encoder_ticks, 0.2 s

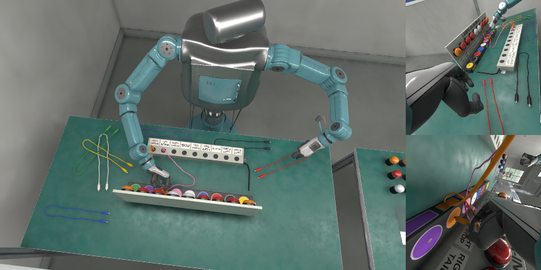R joints 42 43 -52 77 103 -26 -129, 610 -223 85, 86 6 -51, -12 99 -9, 0, tips 18 40 106, 19 53 108, 7 45 63. L joints -9 70 17 105 103 -72 -30, 371 397 189, -17 -20 -96, -77 64 0, 10, tips 17 -29 106, 17 -65 108, 6 -44 74. Torso joints 354. Base. Camera 841 -40 1293, -42 -1 -91, -10 99 3
2527,2537,1457,2929,3218,1748,580,0,18,40,106,19,53,108,7,45,63,1943,2840,2241,3238,3217,1230,1703,10,17,-29,106,17,-65,108,6,-44,74,354,0,0,2048

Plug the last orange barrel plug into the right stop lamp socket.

2523,2520,1464,2902,3232,1741,550,0,20,56,96,22,39,98,7,45,63,1947,2841,2236,3237,3218,1231,1703,10,18,-29,107,17,-65,108,6,-44,74,353,0,0,2048
